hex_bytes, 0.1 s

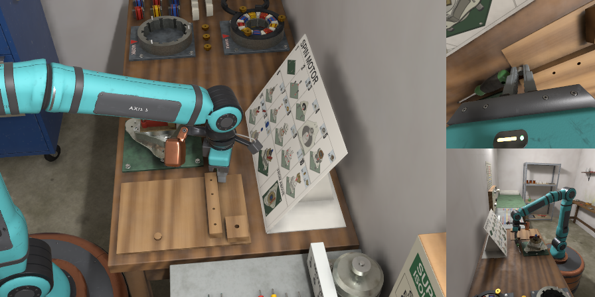R -15 970 830, 0 100 0, -14 0 -99, 13. Camera 1801, -1 73 69, 100 1 0

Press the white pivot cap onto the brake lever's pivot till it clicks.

7A27DD70E7FF7F97E2FFF
